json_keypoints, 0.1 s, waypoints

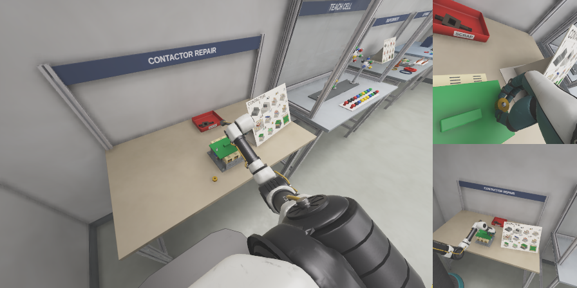R 520 -480 115, 1 1 -100, 74 -67 0, 20, tips 16 30 124, 24 65 125, 6 65 125, -9 40 58, -21 40 53. Base. Head -32 46. Camera 61 -48 708, 59 -36 -72, -52 -85 0
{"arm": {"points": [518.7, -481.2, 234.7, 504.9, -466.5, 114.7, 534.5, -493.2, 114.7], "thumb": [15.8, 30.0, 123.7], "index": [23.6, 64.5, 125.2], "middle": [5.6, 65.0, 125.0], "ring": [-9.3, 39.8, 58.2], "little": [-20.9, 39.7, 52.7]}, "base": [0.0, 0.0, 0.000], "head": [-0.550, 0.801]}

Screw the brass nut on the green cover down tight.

{"arm": {"points": [519.1, -478.9, 234.7, 520.5, -466.0, 114.7, 518.8, -491.8, 114.7], "thumb": [16.7, 43.8, 119.2], "index": [22.1, 55.1, 122.3], "middle": [5.5, 56.4, 121.9], "ring": [-9.4, 39.9, 57.6], "little": [-20.4, 39.9, 52.5]}, "base": [-0.1, 0.1, 0.000], "head": [-0.541, 0.801]}
